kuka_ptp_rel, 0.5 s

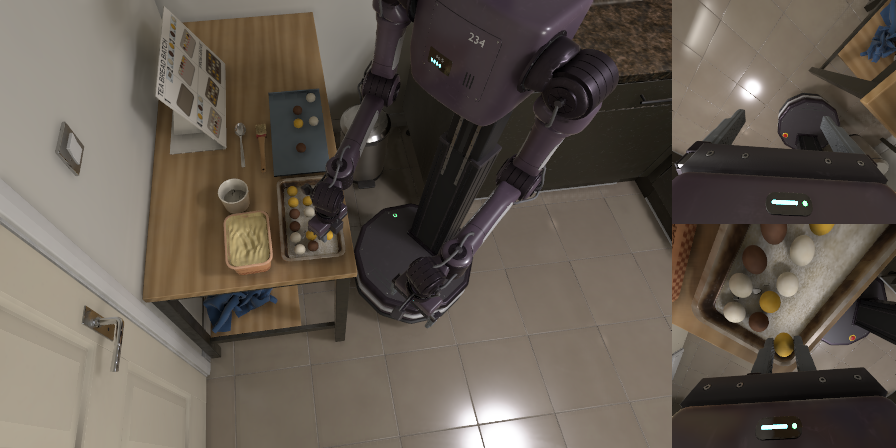R joints 2 0 -24 83 0 -85 109, 425 -81 867, -1 -2 -100, -100 -8 1, 27. L joints -5 -1 6 97 -18 -92 12, 423 241 911, 0 0 -100, 0 -100 0, 110. Torso joints 931. Base. Camera 824 379 2014, -33 -36 -87, -74 68 1

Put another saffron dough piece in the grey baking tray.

R: PTP_REL {A1 1.21, A2 -1.01, A3 -0.30, A4 -2.59, A5 -0.60, A6 1.57, A7 0.93}
R: GRIP(25.6)
L: PTP_REL {A1 -0.02, A2 -0.02, A3 0.08, A4 -0.01, A5 -0.03, A6 0.05, A7 -0.05}
